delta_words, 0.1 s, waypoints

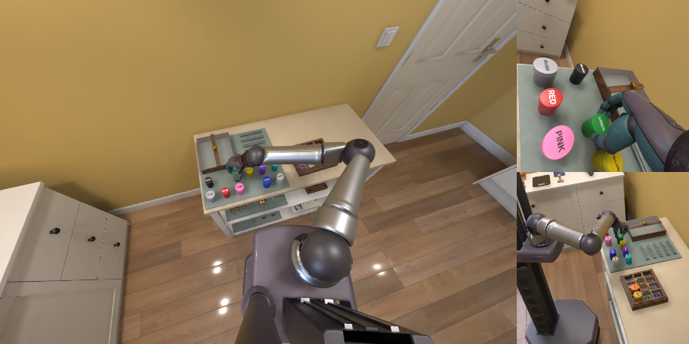R -111 747 441, 1 100 0, -86 1 51, 33, tips 16 22 124, 24 70 125, 6 70 125, -10 40 63, -21 39 57. Base. Camera 812, 0 86 51, 100 0 0

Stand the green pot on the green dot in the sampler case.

R right 10 up 60 tipleft 1 close 14t505541483i497477493m500480492r500500496l501501497 B500500500
